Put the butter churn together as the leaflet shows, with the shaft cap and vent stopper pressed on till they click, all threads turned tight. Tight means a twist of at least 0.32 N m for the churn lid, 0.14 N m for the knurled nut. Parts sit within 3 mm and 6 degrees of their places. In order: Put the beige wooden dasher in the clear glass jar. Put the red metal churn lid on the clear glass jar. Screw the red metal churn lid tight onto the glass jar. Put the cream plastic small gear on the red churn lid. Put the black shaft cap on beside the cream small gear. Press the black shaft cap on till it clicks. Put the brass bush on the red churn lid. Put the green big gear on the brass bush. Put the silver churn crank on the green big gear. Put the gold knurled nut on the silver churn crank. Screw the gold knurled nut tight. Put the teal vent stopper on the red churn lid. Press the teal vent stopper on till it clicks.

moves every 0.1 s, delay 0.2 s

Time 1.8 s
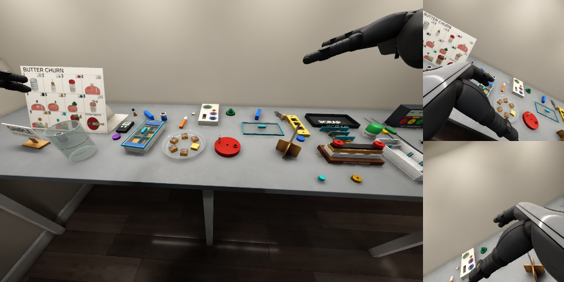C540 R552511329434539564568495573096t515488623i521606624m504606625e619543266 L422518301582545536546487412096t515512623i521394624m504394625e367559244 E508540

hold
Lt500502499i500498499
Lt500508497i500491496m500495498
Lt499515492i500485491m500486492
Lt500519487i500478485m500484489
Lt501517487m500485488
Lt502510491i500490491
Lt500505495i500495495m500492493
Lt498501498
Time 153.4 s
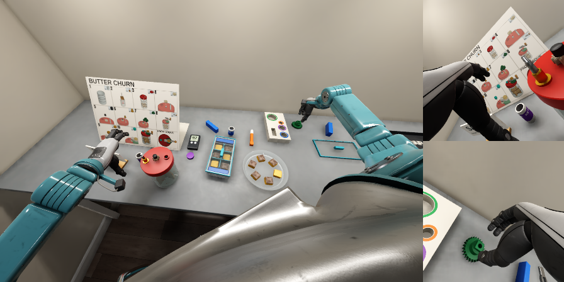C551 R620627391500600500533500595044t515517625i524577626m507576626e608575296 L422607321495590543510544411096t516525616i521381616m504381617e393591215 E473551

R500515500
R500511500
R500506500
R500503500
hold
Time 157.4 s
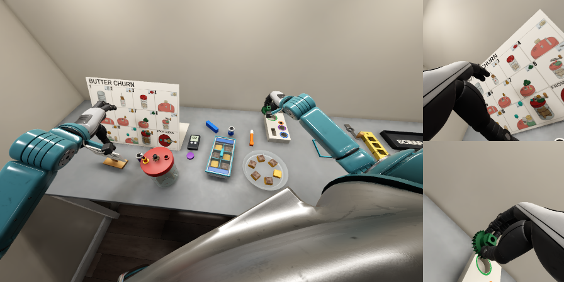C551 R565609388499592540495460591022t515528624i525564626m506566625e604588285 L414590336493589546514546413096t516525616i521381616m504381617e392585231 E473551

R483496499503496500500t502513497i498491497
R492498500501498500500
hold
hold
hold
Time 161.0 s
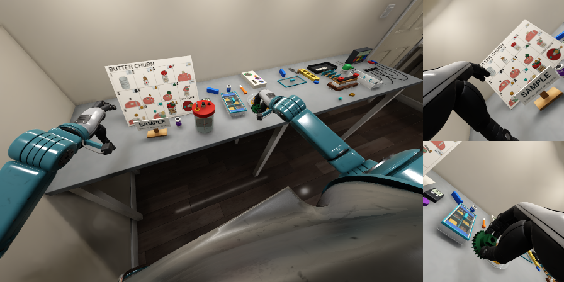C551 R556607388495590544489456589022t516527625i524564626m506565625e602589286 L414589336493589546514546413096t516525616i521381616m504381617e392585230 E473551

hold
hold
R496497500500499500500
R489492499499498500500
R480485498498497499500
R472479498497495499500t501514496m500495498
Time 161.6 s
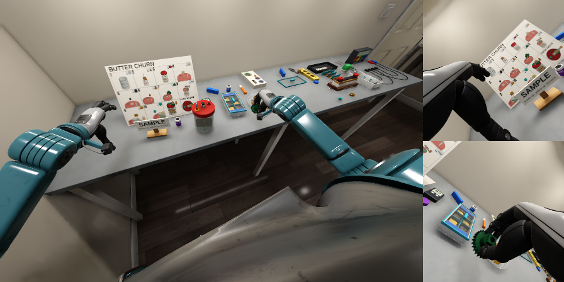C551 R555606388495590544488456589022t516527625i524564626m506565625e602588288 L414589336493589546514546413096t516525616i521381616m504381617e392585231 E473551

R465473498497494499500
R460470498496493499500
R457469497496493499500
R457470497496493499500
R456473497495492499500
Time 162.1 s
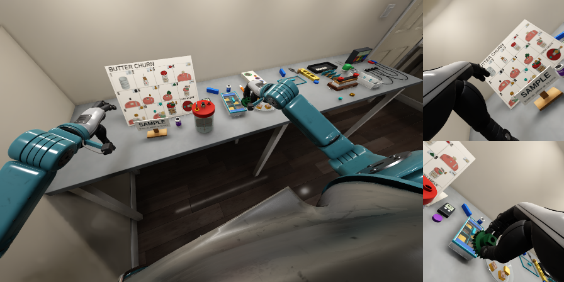C551 R537593387493592538478461590022t515527625i524564626m506565625e595585302 L414589336492589546514546413096t516525616i521381616m504381617e392585231 E473551

R455476497493492498500
R453483498491492497500
R451489498490492497500
R449494498489492496500
R448498498488492495500
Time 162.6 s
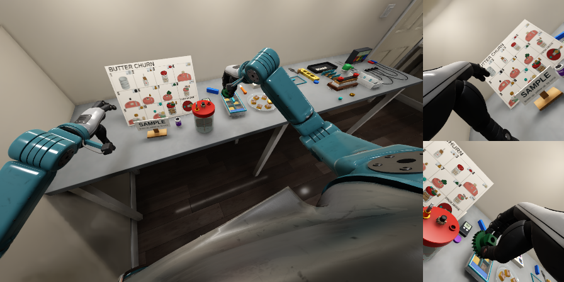C551 R513581385492597525464474590022t515527625i524564626m506565625e574580319 L414589336492589546514546413096t516525616i521381616m504381617e392585231 E473551

R450501498488492495500
R456504498490493496500
R467508498493494497500
R478510499495496499500
R489509500
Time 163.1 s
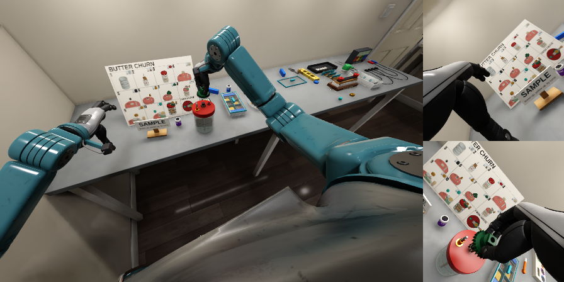C551 R487582382499600503451497587022t515527625i524564626m506565625e551572327 L414590336493589546514546413096t516525616i521381616m504381617e392585231 E473551

R496508500499500500500
R500505500
hold
hold
hold
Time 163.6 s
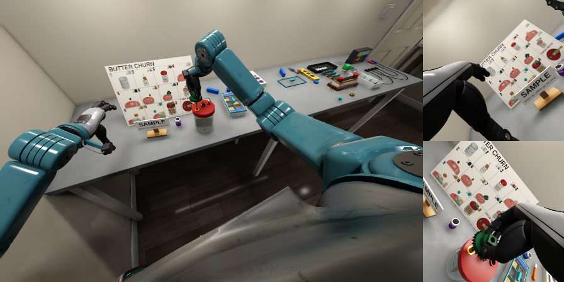C551 R483586382500600500449500586022t515527625i524564626m506565625e548572326 L414589336493589546514546413096t516525616i521381616m504381617e392585231 E473551

R500501500500498500500
R500503500500496500500
R501506500500495500500
R501508500500495500500
R500509500500495500500
R500510500500496500500
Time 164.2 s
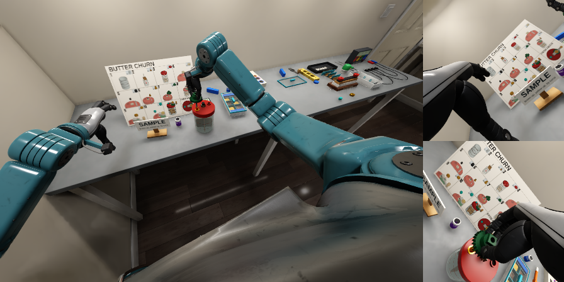C551 R483588382500600500444500583022t515527625i524564626m506565625e550573326 L414589336493589546514546413096t516525616i521381616m504381617e392585231 E473551

R500510500
R500509500
R500506500
R500503500
R500501500
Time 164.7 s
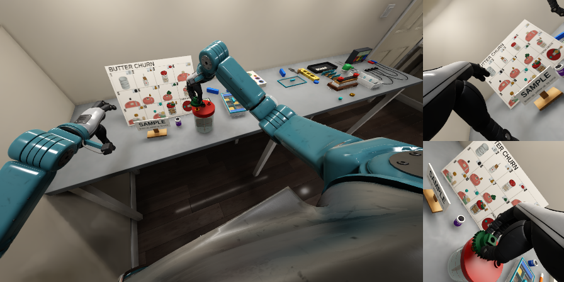C551 R483593382500600500440500580022t515527625i524564626m506565625e551575325 L414589336493589546514546413096t516525616i521381616m504381617e392585231 E473551

hold
hold
R500502500
R500504500
R500507500
R500509500
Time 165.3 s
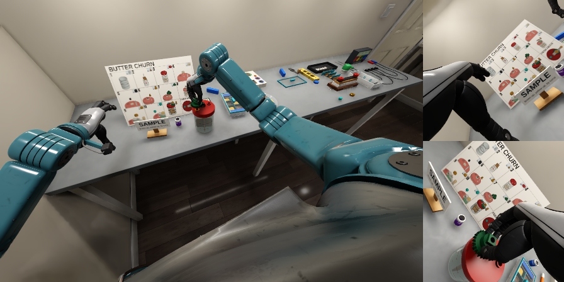C551 R483594382500600500440500580022t515527625i524564626m506565625e551576324 L414589336493589546514546413096t516525616i521381616m504381617e392585231 E473551

R500510500
R500509500
R500509500
R500513500
R501514500
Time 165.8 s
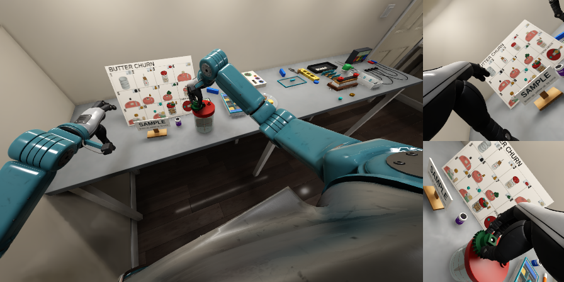C551 R483598382500600500440500580022t515527624i524564625m506565625e551578324 L414589336493589546514546413096t516525616i521381616m504381617e392585231 E473551

R501515500
hold
R501514500499500499500
hold
hold
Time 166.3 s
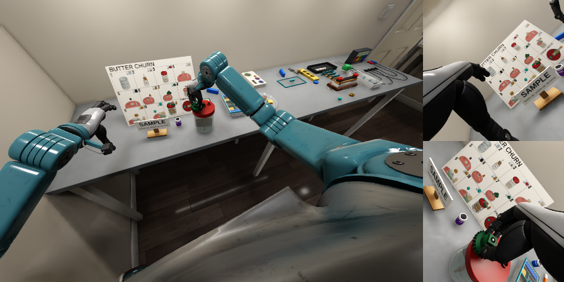C551 R483598383499600501440498580022t515526624i524563625m506564624e551578324 L414589336493589546514547413096t516525616i521381616m504381617e392585231 E473551

R502515500497500502500
R503516501496500504500
R502517501495500499500
R500517501495500493500
R499517499500500491500
R500516498505500493500
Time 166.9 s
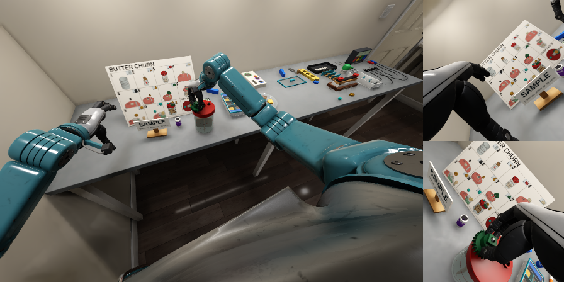C551 R483599383497600497440500580022t515527624i524563625m506565624e550578324 L414589336493589546514547413096t516525616i521381616m504381617e392585231 E473551

R502516497506500499500
R504516498504500505500
R504516500498500507500
R503515502493500505500
R502515502494500499500
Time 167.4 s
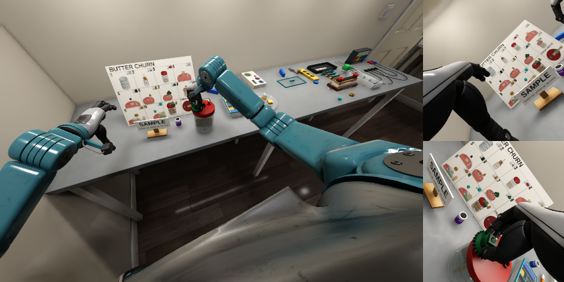C551 R483600383497600506440494580022t514527624i524563625m506565625e554581322 L414589336493588546514547413096t516525616i521381616m504381617e392585231 E473551

R500514501498500494500
R500511500
R501507500499501497500
R502503500499504498500
R502500500499506499500
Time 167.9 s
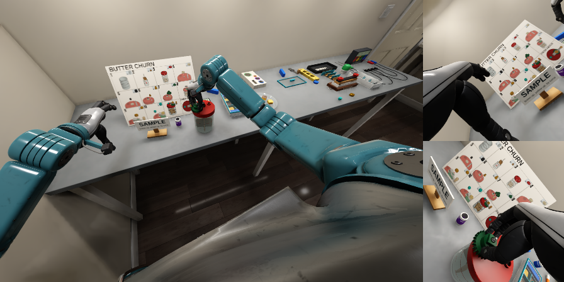C551 R483600383499600501440498580022t515527624i524563625m506565624e552579323 L414589336493589546514547413096t516525616i521381616m504381617e392585231 E473551

R501499500499505500500
hold
Rt501513497m500494498
hold
Rt501510498i499494499m500495499
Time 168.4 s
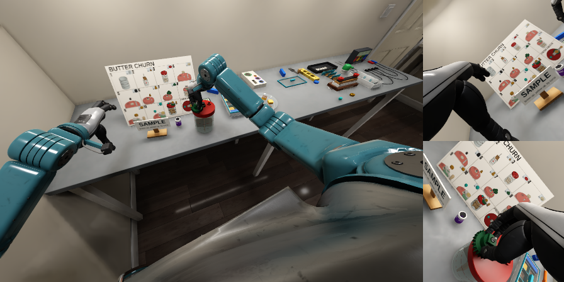C551 R483600382499600500445500584022t515527624i524564625m506565625e551579323 L414589336493589546514546413096t516525616i521381616m504381617e392585231 E473551

Rt500504499i500498499m500499499
Rt500499500i500501500m500501500
Rt500499500i500501500m500501500
Rt500498500i500502500m500502500
Rt500498500i500502500m500502500
Rt500495500i499507500m500506500
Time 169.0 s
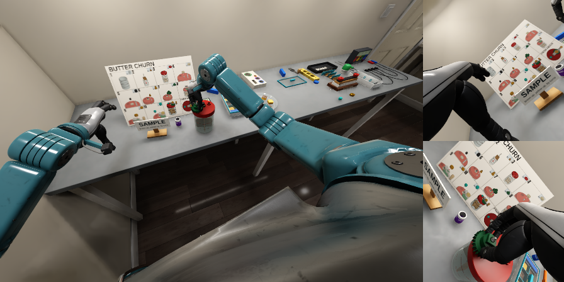C551 R483600382500600500445500584026t515525625i525566626m507567625e551579323 L414589336493589546514546413096t516525616i521381616m504381617e392585231 E473551

Rm500505500
Rt500497500
hold
hold
hold
R500500500
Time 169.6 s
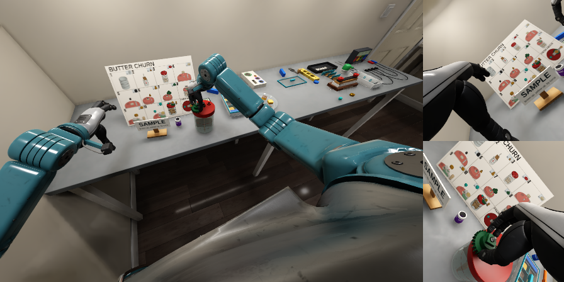C551 R483600382500600500445500584037t515521624i524573626m507573625e551579323 L414589336493589546514546413096t516525616i521381616m504381617e392585231 E473551

R500497500
R500493500
R500485500
R500479500
R500475500
R500476500
R500482500
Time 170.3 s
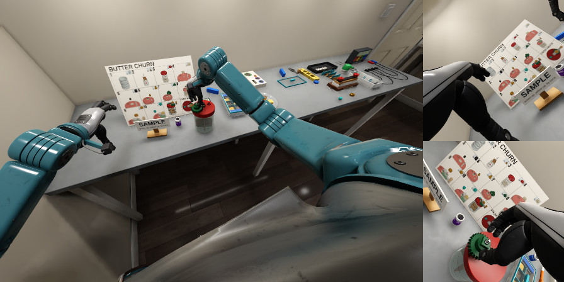C551 R483591382500600500445500584037t515521624i524573626m507573625e550575325 L414589336493589546514546413096t516525616i521381616m504381617e392585231 E473551

R500489500
R500494500
hold
hold
hold
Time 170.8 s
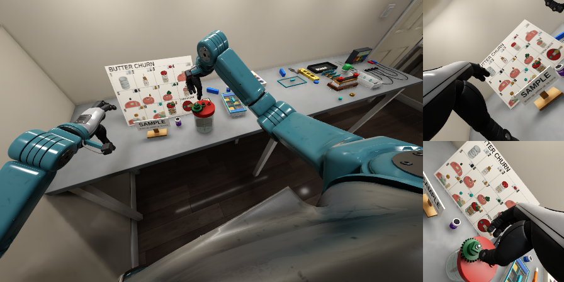C551 R483586382500600500445500584037t515521624i524573626m507573625e549573326 L414589336493589546514546413096t516525616i521381616m504381617e392585231 E473551

Li499501500m500501500
Lt500497502i498504503m499517503
Lt501493505i496508506m500553493
Lt500489506i495511506m501567471
Lt502490506i496510505m502553457
Lt500493503m502524469
Lt499496501m501506486
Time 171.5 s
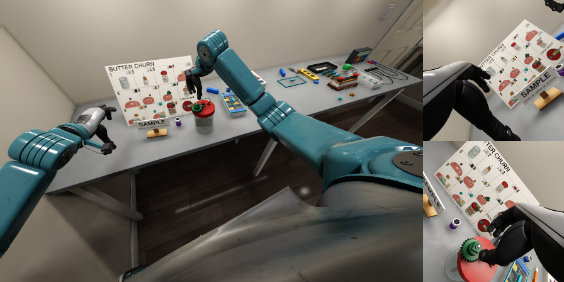C551 R483586382500600500445500584037t515521624i524573626m507573625e549573326 L414589336493589546514546413080t516516621i516392623m505449592e392585231 E473551

Lt498499500m500502493
Lt499500500m500501495
hold
Ri500501500m500501500
R499500495502499501500t500498500i500502500m500503500 L500497500
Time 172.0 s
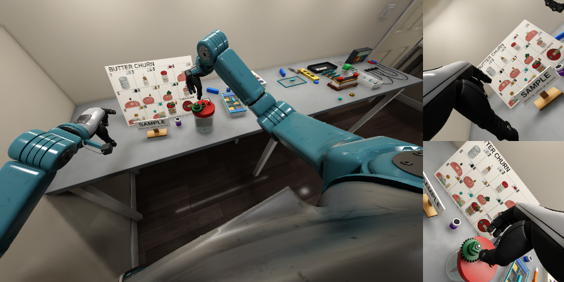C551 R483586382500600500445500584037t515521624i524573626m507573625e549573326 L414589336493589546514546413072t515512623i515394624m506456575e392585231 E473551

R498500488503498502500 L500493500
R496501477506496505500e516515492 L500485500
R494501466510494508500 L500478500
R492503455513492510500 L501475500
R491505448514490512500 L501474500
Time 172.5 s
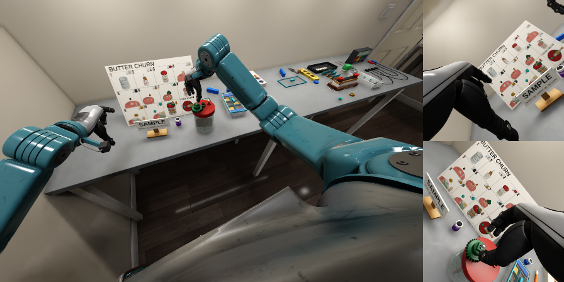C551 R482586375494600507442491581041t515519624i524575626m507575625e555579323 L414585336493589546514546413072t515512623i515394624m506457574e391582233 E473551

R491507450513490512500 L500480500
R492508456512492510500 L500487500
R494507468509494507500 L500494500
R496505479505496505500
R498503490502498502500
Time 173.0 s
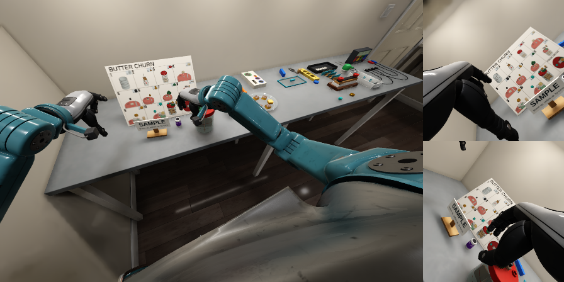C551 R476589351472592528435461565041t515519624i524575626m507576625e567593309 L414575336493589546514546413072t515512623i515394624m506457574e390578236 E473551

L499500500
R500500500500500500500
hold
hold
B501497499
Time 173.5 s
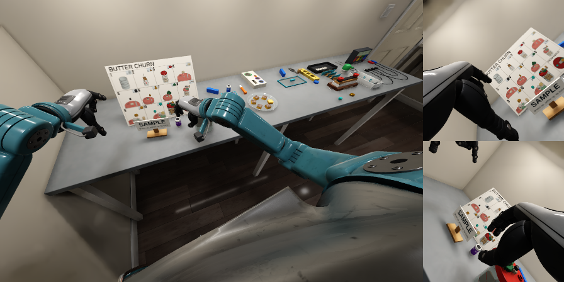C551 R476589348469590530435456562041t515519624i524575626m507576625e568595307 L414575336493589546514546413072t515512623i515394624m506457574e390578236 E473551

B504491495
B507484491
B510477487
B513470483
B515463480
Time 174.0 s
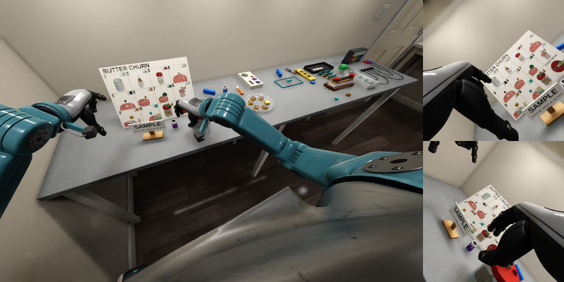C551 R476589348469590530435456562041t515519624i524575626m507576625e568595307 L414575336493589546514546413072t515512623i515394624m506457574e390578236 E473551

B517458477
B519453474
B521448471
B523444469
B524441467
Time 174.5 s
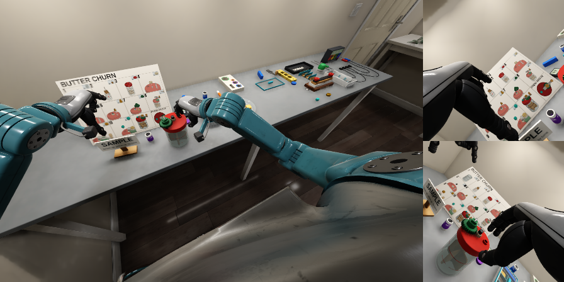C551 R476589348469590530435456562041t515519624i524575626m507576625e568595307 L414575336493589546514546413072t515512623i515394624m506457574e391578236 E473551

B525438466
B526436465
B526436464
B525436464
B525436465
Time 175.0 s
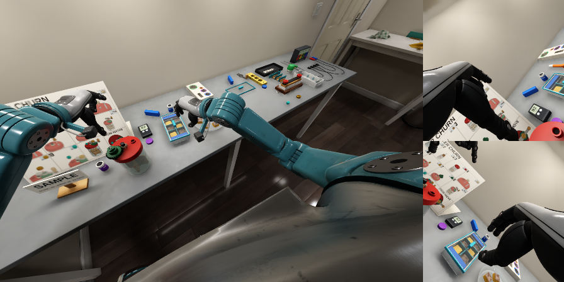C551 R476589348469590530435457562041t515519624i524575626m507576625e568595307 L414575336493589546514546412072t515512623i515394624m506457574e390578236 E473551

B525438466
B524441467
B523444469
B521447471
B519452473
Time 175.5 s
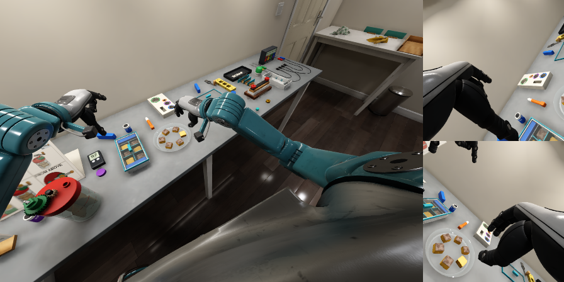C551 R476590348469590530435457562041t515519624i524575626m507576625e568595307 L414575336493589546514546412072t515512623i515394624m506457574e390578236 E473551

B518458476
B516464480
B513470483
B510476487
B507483491
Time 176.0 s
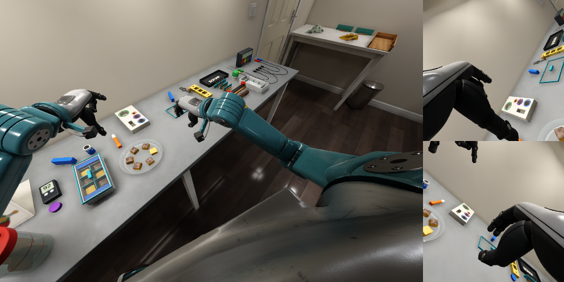C551 R476590347469590530435457562041t515519624i524575626m507576625e568595307 L414575336492589546514546412072t515512623i515394624m506457574e390578236 E473551

B504490494
B502496497
B504497497
B509493494
B516487490
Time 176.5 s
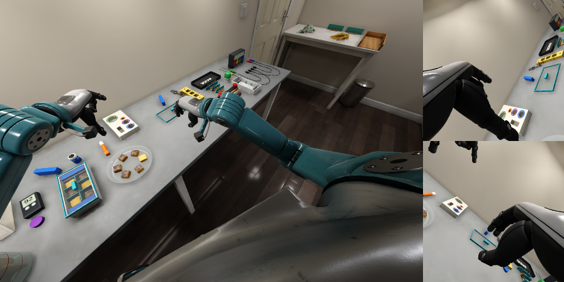C551 R476589348469590530435456562041t515519624i524575626m507576625e568595308 L414574336493589546514546413072t515512623i515394624m506457574e390578237 E473551

B523482486
B528478482
B532474479
B537470476
B541466473
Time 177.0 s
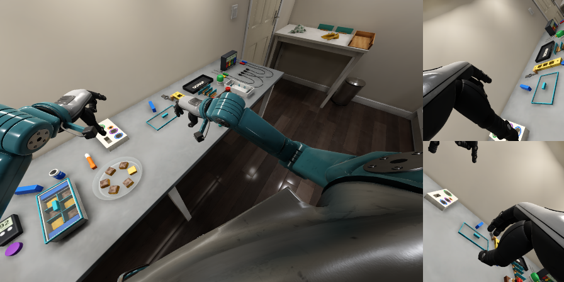C551 R476589348469590530435456562041t515519624i524575626m507576625e568595307 L414575336493589546514546413072t515512623i515394624m506457574e390578236 E473551

B545463471
L501500501 B548461469
B550459467
B551457465
B553456465
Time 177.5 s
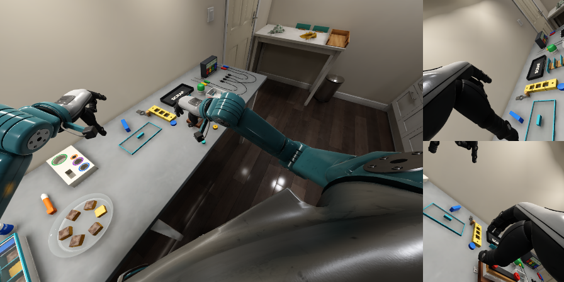C551 R476589348469590530435456562041t515519624i524575626m507576625e568595307 L414575336493589546514546413072t515512623i515394624m506457574e390578236 E473551

B554456465
B553456465
B552456465
B551457466
B549460468
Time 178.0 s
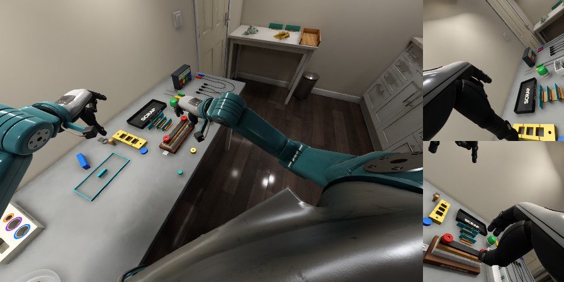C551 R476589348469590530435457562041t515519624i524575626m507576625e568595307 L414575336493589546514546412072t515512623i515394624m506457574e390578236 E473551

B546462470
B543465472
B539468474
B534472477
B529476480
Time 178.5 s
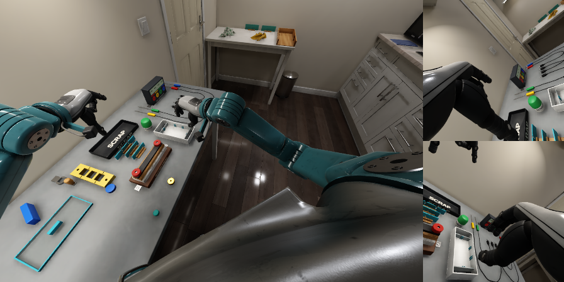C551 R476590348469590530435457562041t515519624i524575626m507576625e568595307 L414575336493589546514546412072t515512623i515394624m506457574e390578236 E473551

B524481484
B519485488
B513490491
B507495495
hold
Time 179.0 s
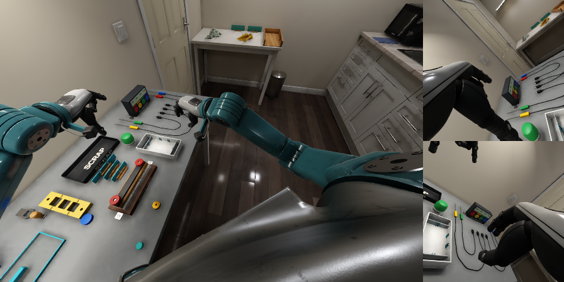C551 R476590347469590530435457562041t515519624i524575626m507576625e568595307 L414575336493589546514546412072t515512623i515394624m506457574e390578236 E473551

hold
hold
hold
hold
hold
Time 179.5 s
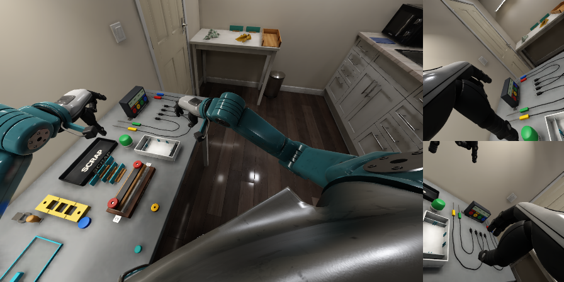C551 R476589348469590530435456562041t515519624i524575626m507576625e568595307 L414574336493589546514546413072t515512623i515394624m506457574e390578236 E473551

hold
E506499
E525498
E554495
E587492
E616489
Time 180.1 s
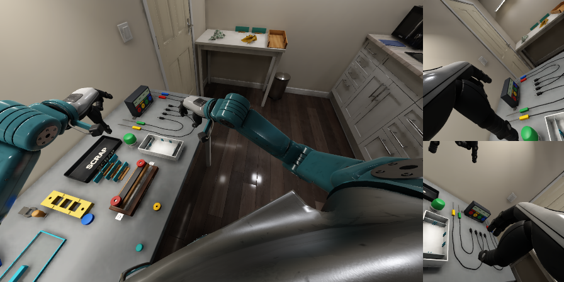C551 R487590349472590533441456568041t515519624i524575626m507576625e575595300 L424575344497589546506546412072t515512623i515394624m506457574e391579246 E479551

E636488
E645487
E643487
E629488
E605490
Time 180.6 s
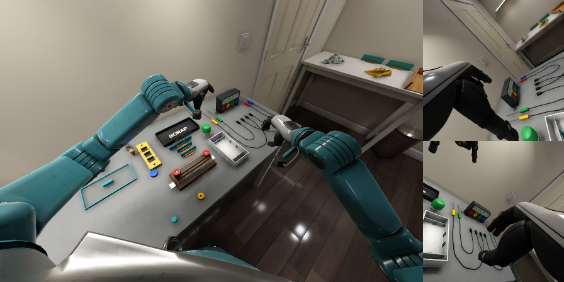C547 R567591329500590544500456590041t515519624i524575626m507576625e602596234 L516576365528589537447546429072t515512623i515394624m506457574e428580313 E520547

E572493
hold
hold
hold
hold
